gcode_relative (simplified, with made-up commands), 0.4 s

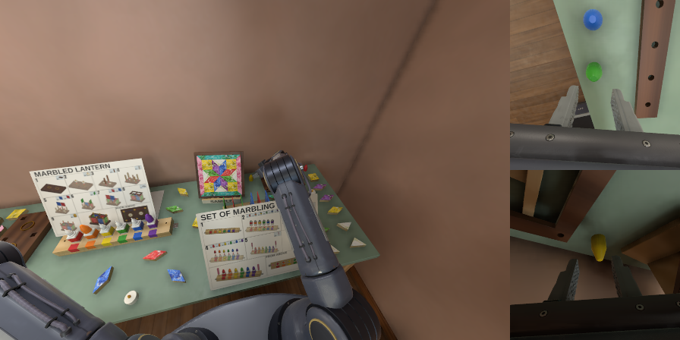R 725 -176 76, 50 36 -79, -59 81 0, 40. L 255 746 79, 0 -1 -100, 94 -33 0, 40. Base. Camera 55 -15 735, 72 -16 -67, -21 -98 0

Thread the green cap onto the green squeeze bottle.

T2 G91 G1 X-1.0 Y1.7 Z0.5 A-0.4 B-0.1 C0.5 S40.4
